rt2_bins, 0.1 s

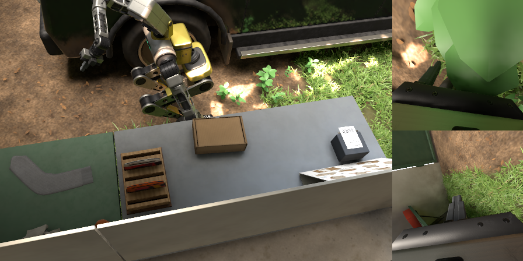R 492 31 734, 67 -1 -75, -75 1 -67, 0. L -208 282 135, -12 -21 -97, 84 51 -21, 75. Base. Camera 349 1333 2146, -20 -46 -87, -95 32 5

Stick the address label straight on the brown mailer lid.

0 128 129 128 128 128 128 254 129 127 128 128 128 129 80 126 128 127
